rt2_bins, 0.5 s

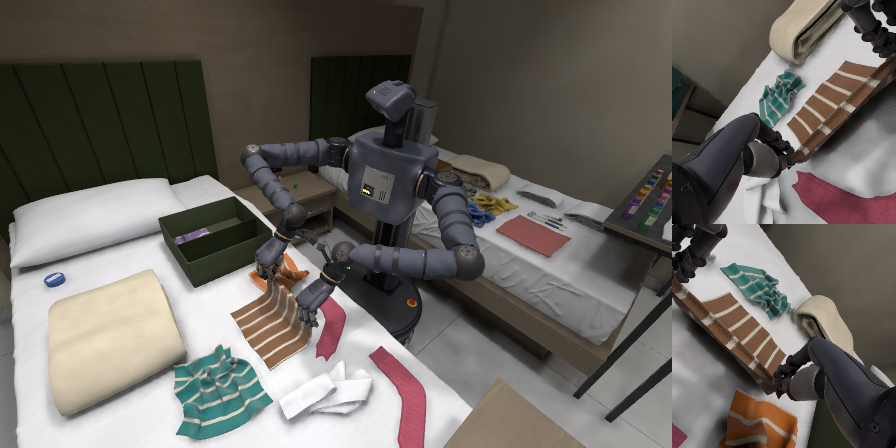R 542 -115 694, -1 -10 -99, 100 -3 -1, 0, tips 15 43 124, 23 53 126, 5 54 124, -13 47 122, -28 49 110. L 585 93 693, 3 10 -99, -93 37 1, 0, tips 17 -39 125, 22 -53 126, 5 -50 126, -13 -47 122, -28 -49 110. Base. Camera 1055 478 1437, -68 -47 -56, -60 79 7

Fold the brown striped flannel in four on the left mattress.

0 150 122 113 128 136 122 255 128 128 128 128 128 128 128 128 128 128 128 128 128 128 128 153 121 114 131 135 128 255 128 128 128 128 128 128 128 128 128 128 128 128 128 128 128 128 128 128
